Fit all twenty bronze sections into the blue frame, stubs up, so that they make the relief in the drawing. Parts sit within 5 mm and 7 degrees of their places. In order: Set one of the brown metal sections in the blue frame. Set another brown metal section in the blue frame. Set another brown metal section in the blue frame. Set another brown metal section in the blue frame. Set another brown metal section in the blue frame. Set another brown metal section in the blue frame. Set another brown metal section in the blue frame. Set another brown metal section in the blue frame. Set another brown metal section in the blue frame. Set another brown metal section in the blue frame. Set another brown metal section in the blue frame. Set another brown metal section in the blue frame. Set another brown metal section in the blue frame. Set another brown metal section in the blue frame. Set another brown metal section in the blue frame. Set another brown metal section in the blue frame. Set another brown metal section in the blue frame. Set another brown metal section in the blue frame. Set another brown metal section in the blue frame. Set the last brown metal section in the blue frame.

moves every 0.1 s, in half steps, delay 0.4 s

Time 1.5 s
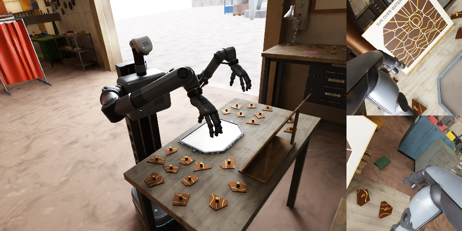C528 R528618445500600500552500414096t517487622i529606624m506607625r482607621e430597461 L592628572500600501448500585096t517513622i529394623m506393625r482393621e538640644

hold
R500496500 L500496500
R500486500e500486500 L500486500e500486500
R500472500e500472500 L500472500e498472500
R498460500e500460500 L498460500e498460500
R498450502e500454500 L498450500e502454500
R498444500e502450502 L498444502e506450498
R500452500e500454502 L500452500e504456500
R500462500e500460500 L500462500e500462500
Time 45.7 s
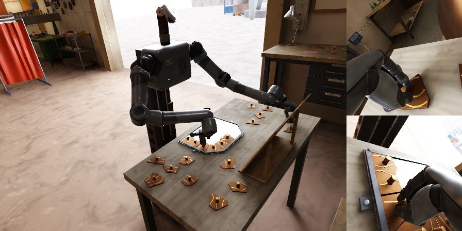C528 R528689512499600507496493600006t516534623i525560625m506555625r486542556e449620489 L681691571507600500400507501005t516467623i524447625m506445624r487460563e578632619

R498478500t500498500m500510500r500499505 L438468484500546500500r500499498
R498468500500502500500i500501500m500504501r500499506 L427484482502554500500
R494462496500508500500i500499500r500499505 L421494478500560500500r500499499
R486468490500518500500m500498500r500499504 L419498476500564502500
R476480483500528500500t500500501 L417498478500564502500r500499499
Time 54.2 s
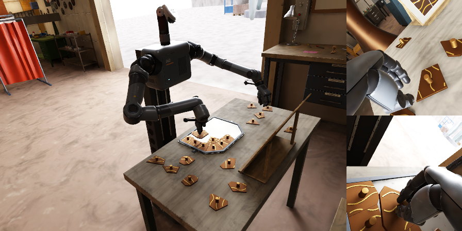C528 R527680533500600507501493600004t517535623i524555624m506556625r487542557e447617487 L653681610503600493448507585021t517472624i525434625m506435625r487460566e567611679

R498510500 L502506500
hold
L498502500500500498500
hold
hold
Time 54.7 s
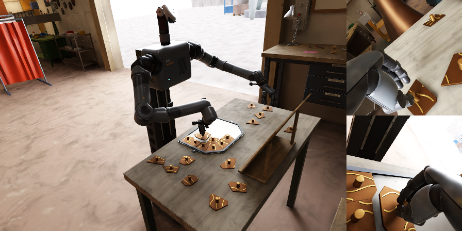C528 R530687536499600507489493599004t517535623i524555624m506556625r487542557e454620489 L662683617504600495431507572021t517472624i525434625m506435625r487460566e568613677

R500500498502492498500 L498514500
R498502496504486498500t500517494r500501499 L498530500t500497500i500503500m500503500
R498506498502490500500 L498532500t500495500i500505500m500505500
R500508500 L500524500m500505500
R500508500 L500516500t500495500i500505500m500505500
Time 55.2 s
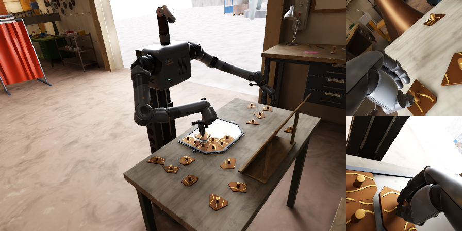C528 R530687536499600507486493599004t517535623i524555624m506556625r487542557e454621489 L661685617505600495431507572021t517472624i525434625m506435625r487460566e567614677

R498506496 L500510500t500501500i500505500m500505500
R498502492 Li500505500m500505500
R498500490 Li499506500m500506500
R498498490 Lt501495499i500502499m500502499
R500500492t501513496i500494497m500492496 Lt501487497i500504498m500503497r500500498
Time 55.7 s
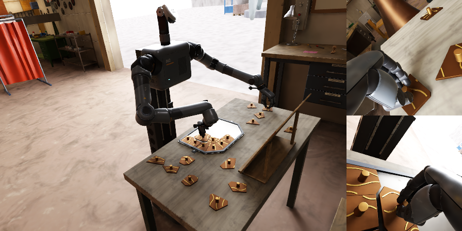C528 R530690536499600508482492598004t516535623i524555624m506556625r486543556e456621490 L661691617505600495431507572009t517467624i525441625m506442625r487460566e567617675

R500500496t500504499i500498499m500497499 Lt502480494i500506497m500506496r500500497
R500498498t500499500i500501500m500501500 Li499508496m500507496
Rt500498500i500501500 Lt502483494i499510496m500508496r500500497
Rt500498500i500501500m500501500 L500496498r500500497
Rt500498500i500501500m500502500 L498484498
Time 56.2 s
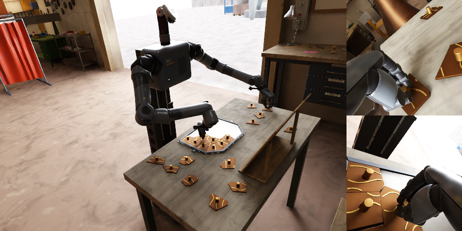C528 R529690534499600508482492598005t517535623i524556624m506557625r486543556e455621489 L661691617505600495431507572005t517465623i524443625m506445624r487460565e567617674

R498496500t500495500i501506500m500506499r500499502 L494468498500498500500r500500497
R498488500i501508500m500508499r500499505 L478454495500492500500
R498478500m500506499r500499505 L454446489500488500500
R494466498500496500500i500503500m500502500r500499505 L425454480500480502500r500499498
R486460494500494500500m500499500r500499505 L403470471500470502500
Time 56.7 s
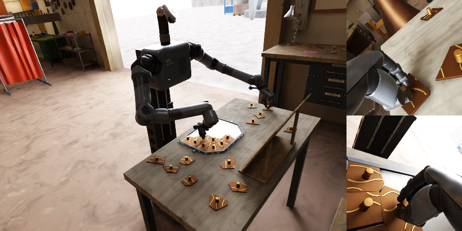C528 R530690534499600508482492598012t516531623i525560625m506561625r486543556e455621489 L661688617505600495430507571004t517465623i524443624m506445624r487460560e567616676

R470466483500484500500i500499500r500499505 L385484467500464500500
R453478471500472500500 L377492464498462500500r500499499
R429490456500460500500 L371496462498460500500
R410498447500450500500 L369496460500460500500
R398502441500444500500e457460481 L367498460500458500500
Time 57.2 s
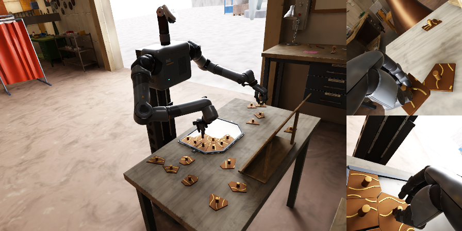C528 R526681532498600508476492597021t516528623i525566625m506565624r487541565e453617486 L640679611506600497416506554004t517465623i524443624m506445624r487459558e547622682

R394502437500442500500 L371498462500460502500
R394500437500440502500 L371500462500460502500e393510449
R394500439498440502500 L369500460500460502500e421494470
R394502437498438502500 L369502460500460504500e454490489
R394502439498440502500 L371502462500462504500e478494493
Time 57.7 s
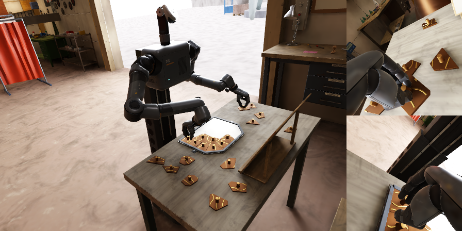C528 R503680517496600506435493576020t516528623i525565625m506565624r487540566e442607482 L605678601507600498402508518004t517465623i524443624m506445624r487458557e513635670

R398504441498442500500 L381508464500466504500e500504494
R404508443500446500500 L395518469502470504500e506510488
R421514454500454502500 L421528476502478504500t501483494m500507497r500499500e516514488
R441518466498466500500 L448536482500486502500e514512490
R465516479498480500500 L472536491e506506492
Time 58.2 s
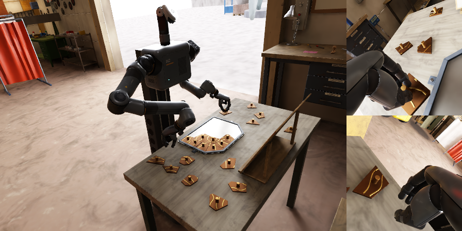C528 R474680500494600502405493529020t516528623i525565625m506565624r487540566e426594481 L571679591508600501402508480004t517465623i524443624m506445624r487458557e501634666

R482510491498490500500 L488526498500498502500e502502496
L496514498
R498502500
L498500500500500502500
hold
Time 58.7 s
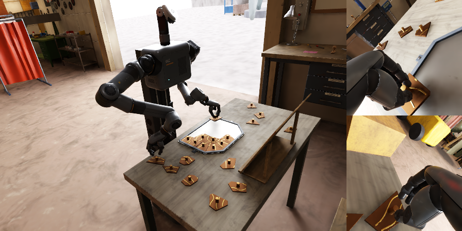C528 R460684492493600500400493502020t516528623i525565625m506565624r487540566e417588484 L558687588508600502406508468004t516465623i524443624m506445624r486457557e503636664

R500502500
R500516500 L498500500504500498500
R500530500t500502500i500497500m500498500 L498504498506500496500
R500530500t500505500i500495500m500496500 L498508498
R500524500i500495500m500496500 L500508500
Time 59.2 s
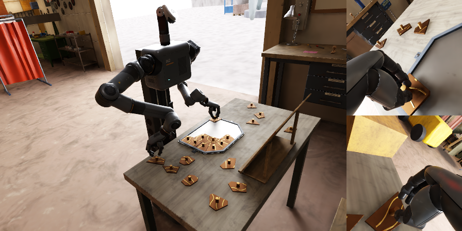C528 R460684492493600500400493502020t516528623i525565625m506565624r487540566e417588484 L558687587507600502406507468004t516465623i524443624m506445624r486457557e503636664

R500516502t500504500i499495500m500496500 L500508502
R500510502t500504500i499495500m500496500 L500506502
R500504500t500499500i499494500m500496500 L500504506
R500502500i500497500m500495500 L502502508t502487496i499508497m500505498
Ri500500499m500495500 Lt501496499i500503499m500502499
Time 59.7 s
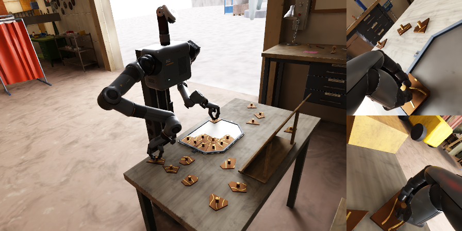C528 R460691492493600500400493502011t516532624i525560625m506561624r487540566e419593484 L558690587508600505406509468004t516465623i524443624m506445624r486457557e503637663

Rt501504499i500496498m500499499 Lt500501500i500499500m500499500
Rt501511497i499493498m500498498r500500498 Lt500501500i500499500m500499500
Rt502515496i499491498m500496497r500500497 Lt500502500i500498500m500498500
Rt501513496 Lt500502500i500498500m500497500
R500496500r500500497 L498496500t500505500i501494500m500492500r500501501
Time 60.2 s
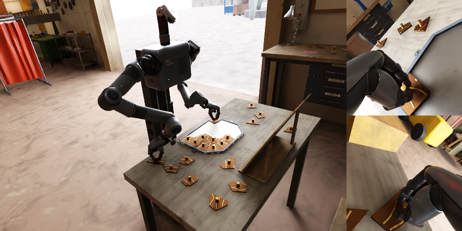C528 R460692492493600500400493502008t516532624i524556625m506556625r487540566e419593484 L558690588508600504406509468006t517466623i524442625m506444624r486457557e503636663

R500484502r500500497 L498488500r500501505
R504468504500504500500t502513496r500500497 L500476500t500502500r500503507
R516452514500514500500t502514495i499491496m500494497r500500497 L506464502r500502507
R531444527502526502500t502513496m500495497 L514458504
R549454545502544502500t502514495m500494497r500501497 L534466505500498500500r500500503
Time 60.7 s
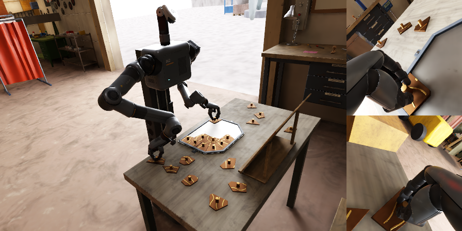C528 R460690492493600500400493502005t516534623i524555625m506556624r487540562e419593484 L558689588508600505406509468018t516471623i525436625m506437624r487458558e503636664

R568470564500562500500t503516495i499490496 L558478506500496500500
R582484576500574500500t503517494m500493497 L586490507500496500500e535522481
R590494581502580502500r500501499 L606498507500494500500e547528475
R593498587502584500500 L618500510500494500500e553528470
R591498587500584500500 L622500510498492500500e559528466
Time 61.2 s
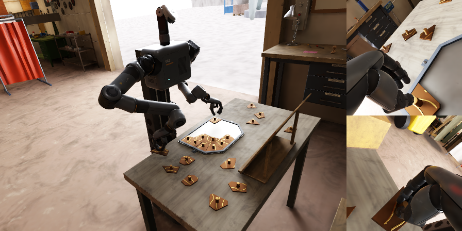C528 R470679502494600502406494534004t516534623i524555625m506556624r487541558e422592482 L565680589508600504406509466019t516471623i525435625m506435624r487460566e504637662

R591498589502586500500 L624498512498492500500e565526464
R591498589502586498500 L624498512500492500500e571522464
R591498587502584498500 L626500512500492498500e575516464
R590500585502582498500 L624500512498492498500e575510466
R584504581500576498500 L622504510498494498500e577504466
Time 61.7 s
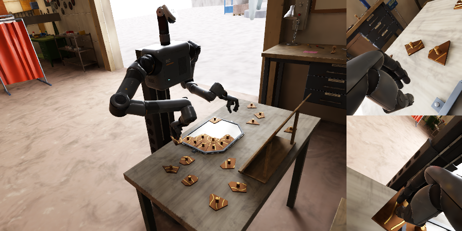C528 R495679525496600505457493590004t516535623i524555625m506556624r487542557e430603483 L597680592506600504409507460019t516471623i525435625m506435624r487460567e519645654

R572512572500568498500 L614508509500494498500e575500468
R552522554502550496500 L592512509500494498500e561496476
R535528537502534496500 L570516506
R517528519500518498500 L540514503500498498500
R506522508 L516510502
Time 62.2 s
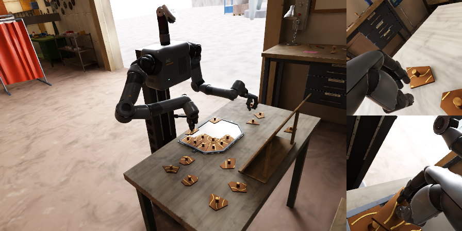C528 R517680546500600506527494596004t516535623i524555625m506556624r487542557e433616489 L630681595506600504412507454019t517471623i525435625m506435624r487460567e540647644

R500512504500502498500 L506506500
hold
L498500500500500500500
hold
L500504502
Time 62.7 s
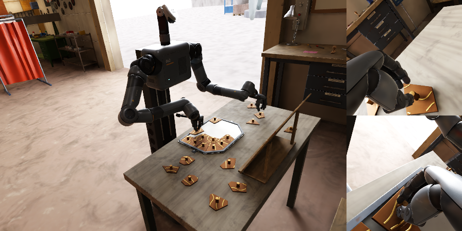C528 R522687551502600506542493590004t516535623i524555625m506556624r487542557e433623494 L640684596506600503413507452019t517471623i525435625m506435624r487460567e547646641

R498500500502504496500 L500516502
R496502500504508494500i499489495m500494497r500501500 L498528502t500497500i500503500m500502500
L498530500t500495500i500505500m500505500
R500500500502502500500 L498522500i499505500
R502504500 L500516500t500496500i499506500m500505500
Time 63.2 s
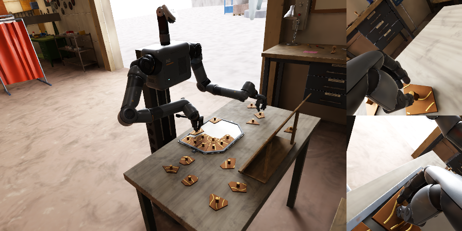C528 R522687551504600507543492590004t516535623i524555625m506556624r487542557e432623494 L640686596506600504413507452019t517471623i525435625m506435624r487460567e547646641

R502506500 L502512500t500501500i499506500m500505500
R500506500 Li499506500m500505500
R498506500 Li500501500m500505500
R498504500 Lm500503500
R496502500 L498500500t501492498i500505498m500502499r500500499
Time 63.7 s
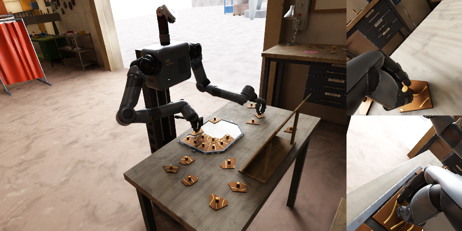C528 R522688551505600509546490588004t516535623i524555624m506556624r486543557e430623495 L640691596506600504413507452009t516468624i524442625m506442624r487460567e546647641

R492502498 Lt502486496i499509497m500503497r500500497
R490500496 Lt502486496i499509497m500504497
R490498496 Li499509497r500500497
R492500496t502512496i499492497m500495498 L500496500m500504498r500500497
Rt501504499i500497499m500498499 L498484500r500500497
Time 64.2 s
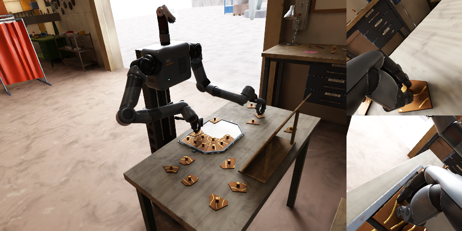C528 R521690551505600508546490588004t516535623i524555624m506556624r486543557e430623495 L640692596506600504413507452006t517467623i524444625m506445624r487460565e546647641

R500498498t500499500i500501500m500501500 L496468500t501488496r500500497
R500498500t500499500i500501500m500501500 L488452498500504500500t501486496i499510496m500505498r500500497
Rt500498500i500502500m500502500 L478444493500510500500t501487496m500504498
Rt500498500i500502500m500502500 L462452491500518500500t502485495m500505497r500499498e483498528
R498498500t500495500i501507500m500507500r500499501 L448468486500524500500t503483494i499511496m500506497e475496537
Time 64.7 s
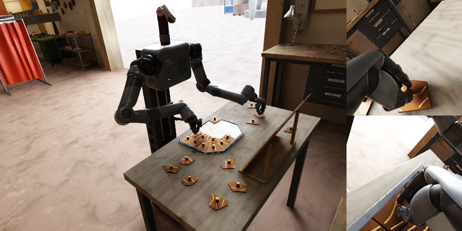C528 R520690550505600509546490588006t516533623i524556625m506557624r486543557e428622495 L640689596506600503413507452005t516466623i524444625m506446624r487460560e546647641

R498488500i501508500r500499505 L438484486500526500500t503482494r500499499
R498476500t501498500i501506500r500499505 L433494482500528500500r500499499
R496466496r500499505 L431498480500530500500i499512495r500499499
R492460488r500499505 L433498482500530500500
R485468468500498500500r500499504 L433498482500530500500
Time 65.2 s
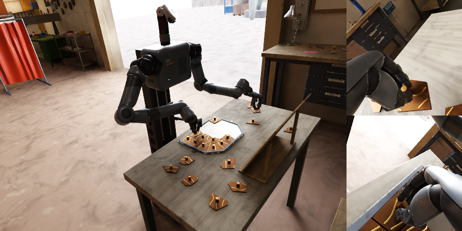C528 R520689550505599509546490588018t516528623i525563625m506563624r487542558e428622495 L629679593507600502406507468004t516466623i524444625m506446624r487459558e539646648

R474480447500496500500r500499503 L431498482500530500500e471482543
R460490421500494500500 L431498482500530502500e475480543
R449498398498492502500 L431498482500530502500e477480541
R443500388498492502500 L433498480498530500500
R439500382500492502500 L431498480498530500500
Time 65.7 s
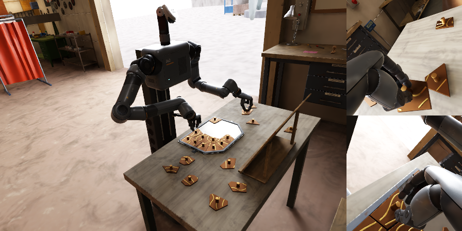C528 R517680544505600508545490589020t517528623i525565625m506565624r487541566e424613491 L610679588508600501400508496004t516466623i524445625m506446624r486458557e529643659

R439502382500490502500 L433498482500530500500
R441502382500490502500 L433498482500530500500
R441502382500492502500 L433498482500530502500
R439502382498492502500 L433498482500530502500
R441504388498490502500 L438504484498528500500e501478526
